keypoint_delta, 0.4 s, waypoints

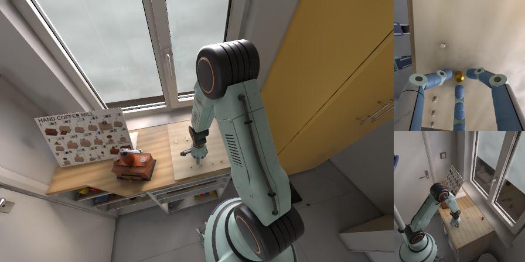R 10 704 384, 1 100 -1, 7 1 100, 30, tips 0 -23 147, 20 12 147, -20 12 147. Base. Camera 733, 0 76 65, 100 0 0

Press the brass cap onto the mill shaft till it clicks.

R500505500500499495500499504t500500500i500500500m500500500 B500500500
